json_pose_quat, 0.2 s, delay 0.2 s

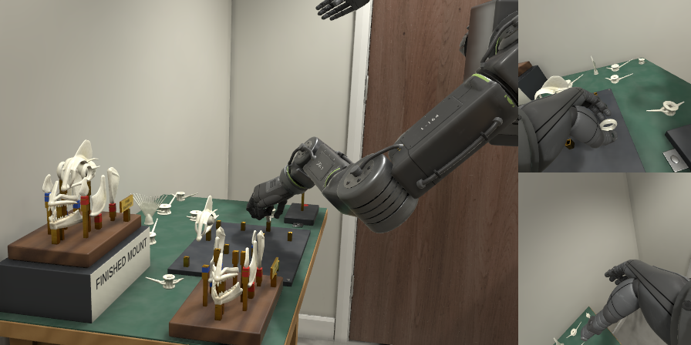R 427 -406 497, 72 46 -52, 47 -88 -12, 81, tips 13 -10 103, 18 89 104, 3 90 105, -11 90 102, -24 88 86. L 510 -118 40, 7 -49 -87, -99 -14 0, 24, tips 12 -21 105, 20 -58 105, 5 -58 105, -9 -34 55, -18 -33 50. Base. Camera 306 1133 424, 17 -96 -22, -98 -19 3
{"right": {"position": [0.427, -0.406, 0.497], "rotation": [0.167, -0.853, -0.186, -0.458], "gripper": 0.081, "thumb": [0.013, -0.010, 0.103], "index": [0.018, 0.089, 0.104], "middle": [0.003, 0.090, 0.105], "ring": [-0.011, 0.090, 0.102], "little": [-0.024, 0.088, 0.086]}, "left": {"position": [0.510, -0.118, 0.040], "rotation": [0.170, 0.729, -0.634, 0.193], "gripper": 0.024, "thumb": [0.012, -0.021, 0.105], "index": [0.020, -0.058, 0.105], "middle": [0.005, -0.058, 0.105], "ring": [-0.009, -0.034, 0.055], "little": [-0.018, -0.033, 0.050]}, "base": [0.000, 0.000, 0.000]}

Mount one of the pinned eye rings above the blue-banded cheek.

{"right": {"position": [0.426, -0.405, 0.497], "rotation": [0.166, -0.853, -0.186, -0.458]}, "left": {"rotation": [0.170, 0.729, -0.634, 0.194], "gripper": 0.015, "thumb": [0.012, -0.027, 0.105], "index": [0.020, -0.054, 0.105], "middle": [0.005, -0.054, 0.105], "ring": [-0.009, -0.035, 0.054]}}
